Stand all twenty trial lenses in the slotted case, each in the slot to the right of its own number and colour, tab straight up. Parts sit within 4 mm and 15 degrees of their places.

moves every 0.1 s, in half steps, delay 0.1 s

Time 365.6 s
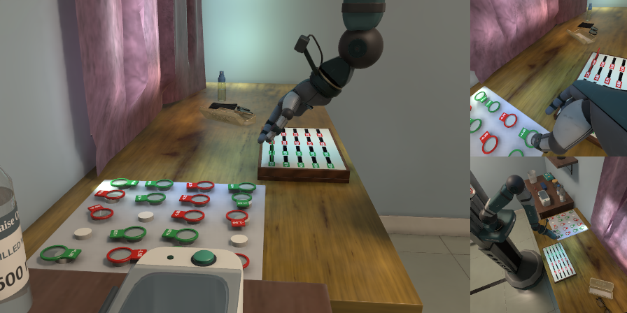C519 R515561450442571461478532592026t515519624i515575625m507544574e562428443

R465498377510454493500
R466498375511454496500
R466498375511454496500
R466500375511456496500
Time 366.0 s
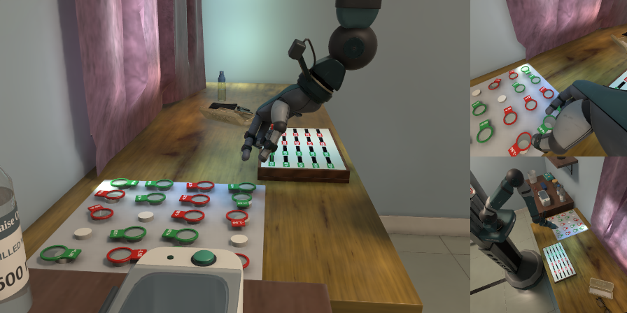C519 R508561424460577450449526582026t515519624i515575625m507544574e559427428

R466500375510456498500
R467500373510456498500
R470504377510458498500
R473528389509464500500
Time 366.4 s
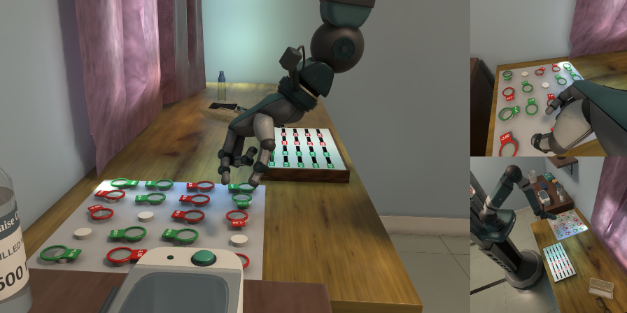C519 R501561398480583447426522563026t515519624i515575625m507544574e557427413

R476552411507472499500
R487558446504482500500
R497548481
R501528498
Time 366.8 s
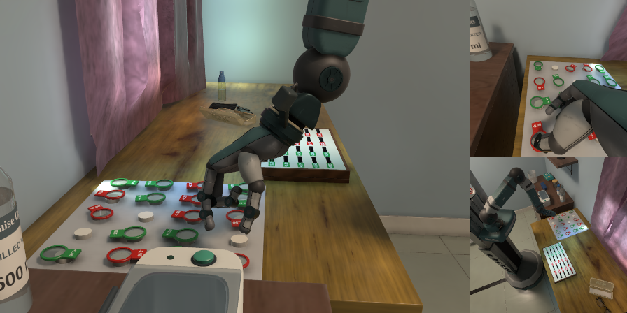C519 R498571383490585449415519550026t515519624i515575625m507544574e553436402

hold
hold
hold
R502518501
R500538500
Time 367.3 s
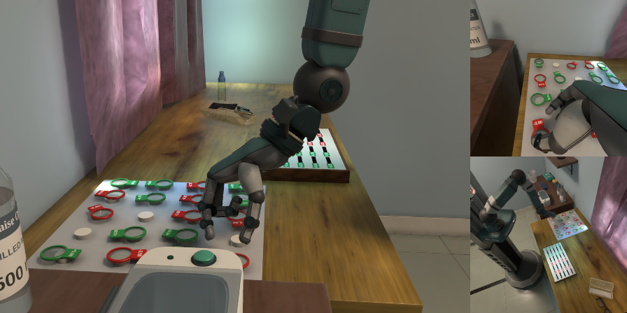C519 R498574382489585449416519550026t515519624i515575625m507544574e551440401

R500538500
R500526500
R501514492497502501500
R504504482494502504500
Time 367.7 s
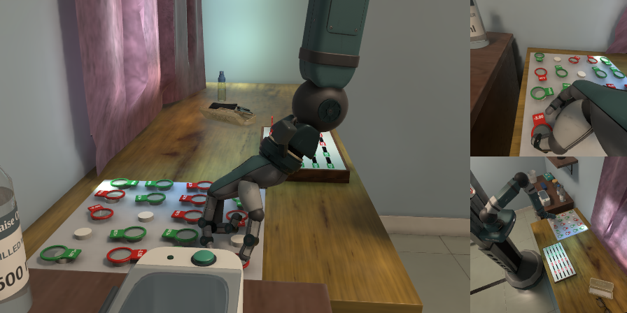C519 R498581382489585449416519550026t515519624i515575625m507544574e548446401

R505504478491502520500
R509508480490498533500
R508506486511480525500
R503502493535462509500
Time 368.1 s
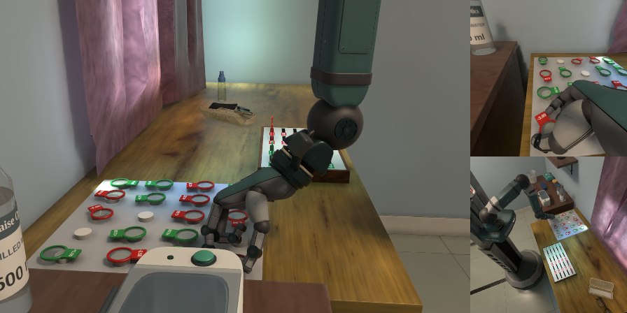C519 R498582378478580444414511549026t515519624i515575625m507544574e546451398

R500498496550450496500
R498494495555442490500
R501496494556436492500
R501498492553432499500
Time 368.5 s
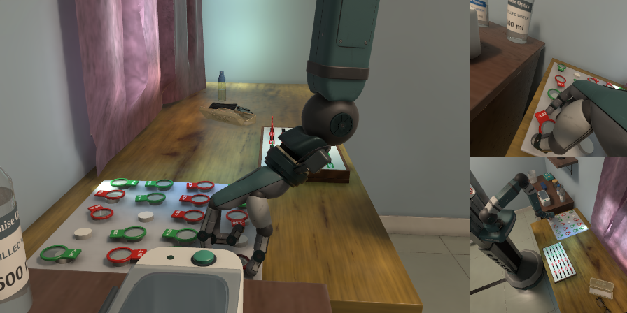C519 R499582378494595468401500517026t515519624i515575625m507544574e548447397

R503498493550432505500
R505498494547430512500
R510500493546430519500
R511502494546430525500
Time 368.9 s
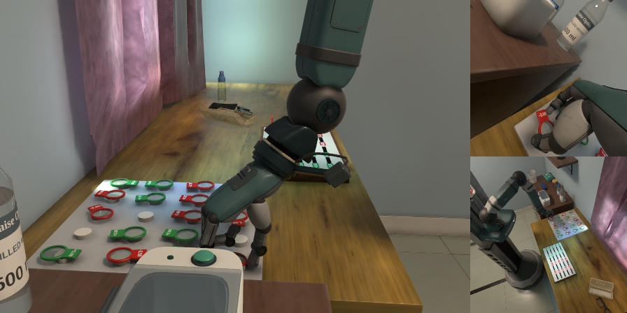C519 R500582378497600506406499465026t515519624i515575625m507544574e550445395

R511502496544434533500
R512502497541438540500
R513506499539444550500
R514508502536452556500
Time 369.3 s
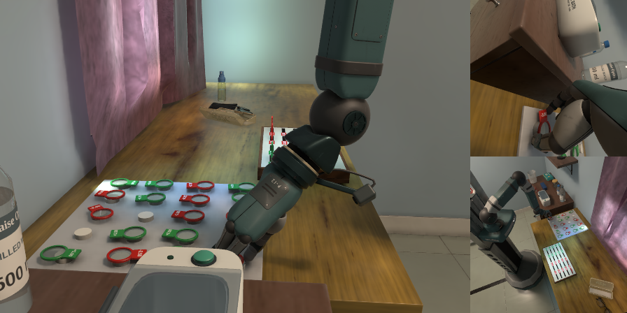C519 R501582378464588530435500424026t515519624i515575625m507544574e550447391

R514510502526466549500
R514508502515480535500t500504500i500496500
R520504504507492518500
R521502507502498505500t500504500i500496500
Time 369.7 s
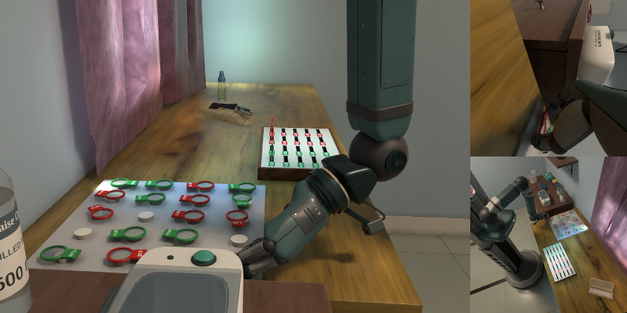C519 R503583378429563532458499409025t515520624i515575625m507544574e547459387

R520500509i500499500
R518500508500500500500t500505499i500495499m500500498
R508500501t500501500i500499500m499500500
R498500495499500497500t500504499i500495499m500500499
